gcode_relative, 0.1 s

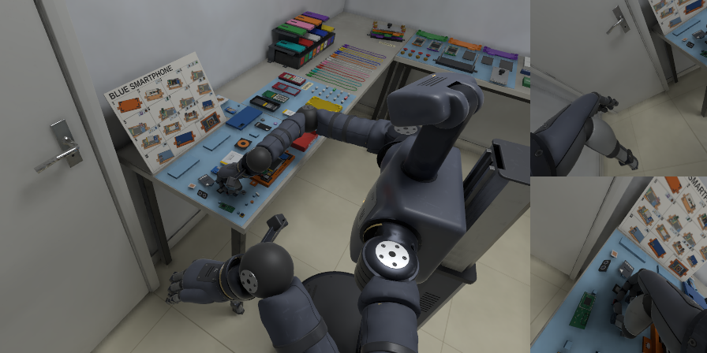R 545 -20 7, 0 0 -100, 97 -24 0, 0, tips 17 35 107, 19 54 109, 6 43 74, -10 40 66, -21 39 60. L 365 405 219, 0 0 -100, -100 0 0, 96, tips 15 12 123, 21 -106 124, 4 -106 125, -13 -107 122, -28 -104 102. Base. Camera 203 635 800, 23 -68 -69, -93 -37 7

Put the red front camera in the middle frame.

T1 G91 G1 X0.0 Y0.0 Z0.0 A0.0 B0.0 C0.0 S0.5
T1 M100 (thumb) 0.9 2.2 -0.6
T1 M100 (index) 0.8 -2.2 -0.7
T1 M100 (middle) 0.1 -0.1 -1.2
T1 M100 (ring) 0.1 -0.5 -1.1
